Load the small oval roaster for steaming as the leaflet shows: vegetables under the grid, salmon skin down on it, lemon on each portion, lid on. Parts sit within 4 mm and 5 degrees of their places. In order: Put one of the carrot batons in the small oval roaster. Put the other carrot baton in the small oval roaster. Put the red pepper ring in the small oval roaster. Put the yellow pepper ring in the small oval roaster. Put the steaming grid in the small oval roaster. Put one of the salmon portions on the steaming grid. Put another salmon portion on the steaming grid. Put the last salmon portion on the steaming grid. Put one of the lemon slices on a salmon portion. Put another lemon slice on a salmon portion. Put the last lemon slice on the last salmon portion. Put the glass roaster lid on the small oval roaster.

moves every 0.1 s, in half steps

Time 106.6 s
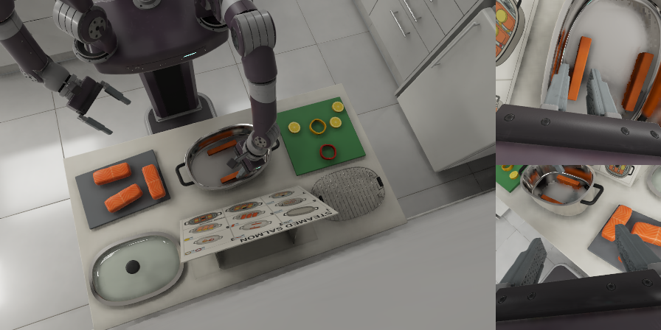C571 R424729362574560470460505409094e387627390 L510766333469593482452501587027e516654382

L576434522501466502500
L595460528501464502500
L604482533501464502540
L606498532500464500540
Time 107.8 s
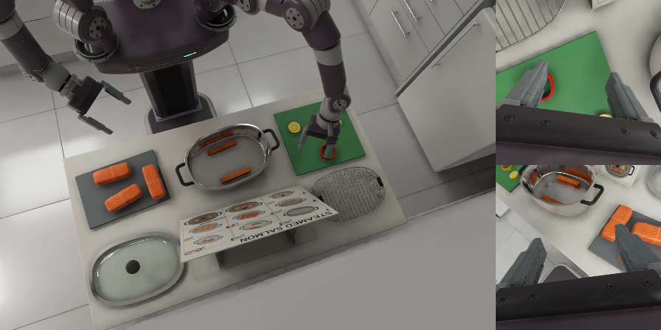C571 R425729362574560470460505409094e387627390 L577764351491592463403499523080e548658402

L581532527499470498500
L559524520499478498500
L538516514499486498500
L520506508
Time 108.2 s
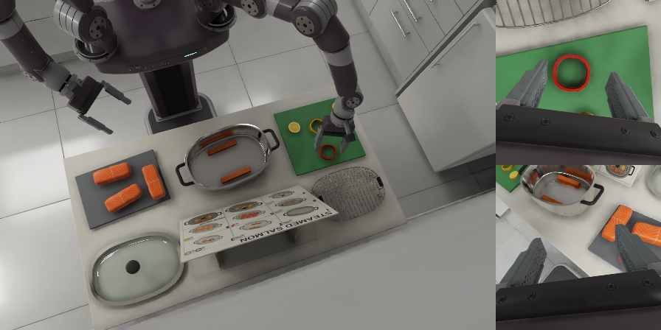C571 R425729362574560470460505409094e387627390 L591769355497592462400499506080e555666405

hold
hold
hold
hold
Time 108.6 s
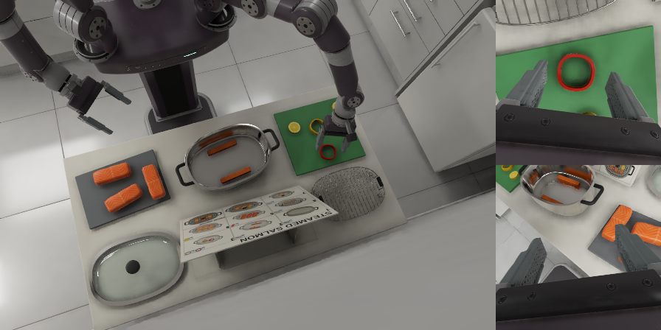C571 R425729362574560470460505409094e387627390 L592770355498592462400500506080e555666405

hold
L496498502
hold
L498498501
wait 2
L500506496500498500500
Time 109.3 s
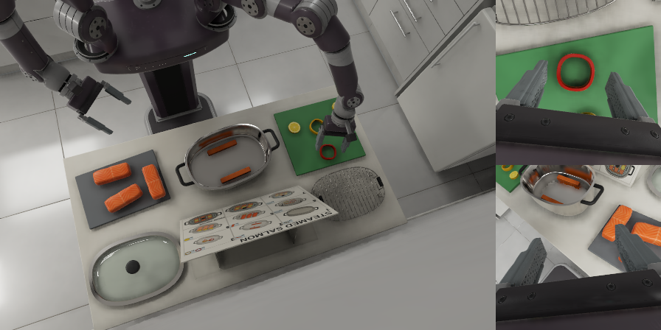C571 R425729362574560470460505409094e387627390 L592770355498592462400500506080e555666405

L502514490500496500500
L501522493500496500500
L499526498500494500500
L499520503
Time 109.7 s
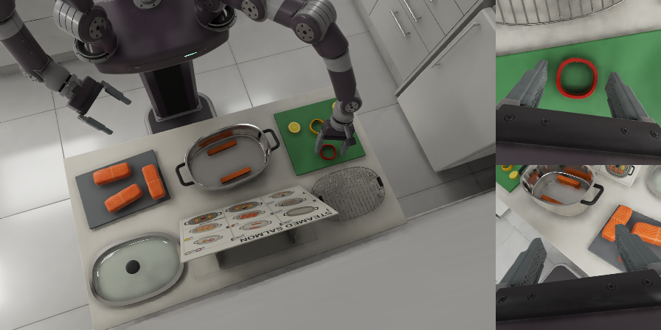C571 R425729362574560470460505409094e387627390 L592775354499592462400499502080e555671404

L499512503499498498500
L498506501
L498502501
hold
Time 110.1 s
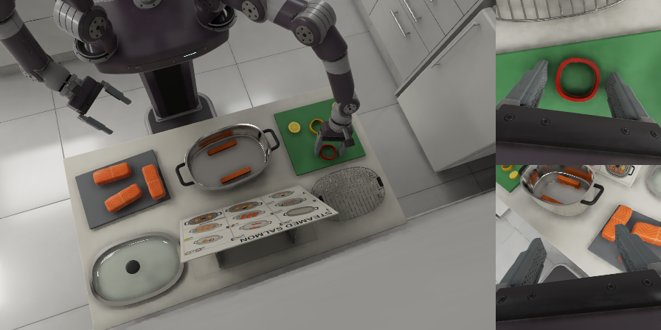C571 R425729362574560470459505409094e387627390 L592777354500592462400500501080e556672403

hold
L498498501500500500476
hold
hold
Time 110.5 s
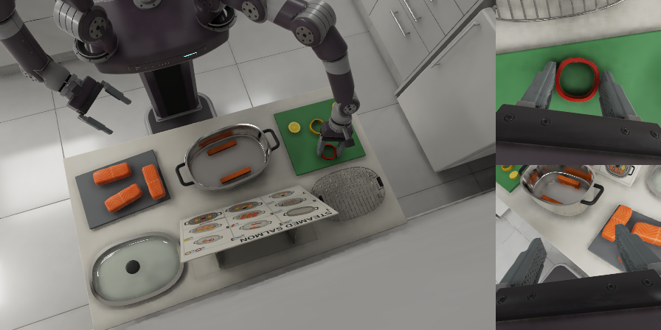C571 R425729362574560470460505409094e387627390 L592777354500592462400500501058e556672403

hold
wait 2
L498480501
L496458502
L489430501500504500500
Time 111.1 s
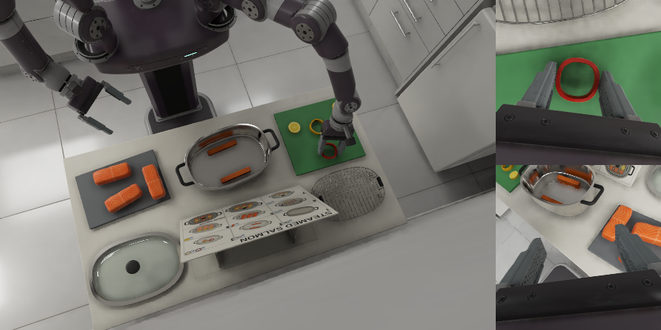C571 R425729362574560470460505409094e387627390 L592773354500592462400500501058e555669404

L478412500500508500500
L447418497500512500500
L419436496501514502500
L401458494501514502500
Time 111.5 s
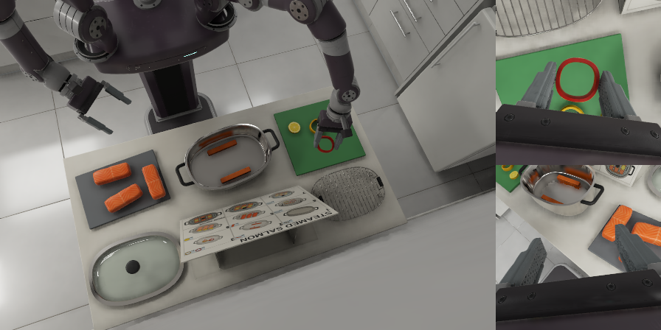C571 R425729362574560470460505409094e387627390 L582756353497592462400501509058e547652405

L394478493501514502500
L389490493501514502500
L388498496501514502500
L388502496500514500500
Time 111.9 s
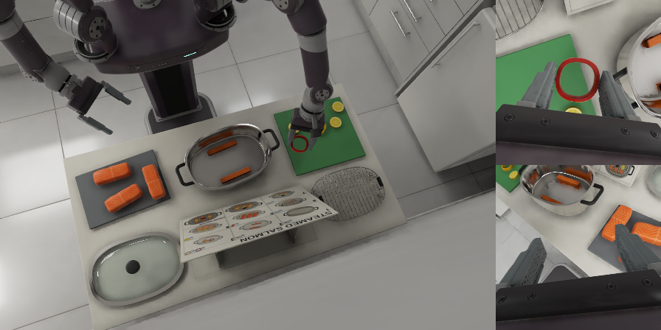C571 R425729362574560470460505409094e387627390 L558754352493592462402501519058e536643402

Re501500502 L390502495500514500500e453480477
L388504496501514502500e450484476
L391504497499514503500e448488481
Re498500496 L400504497499514503500e449492483
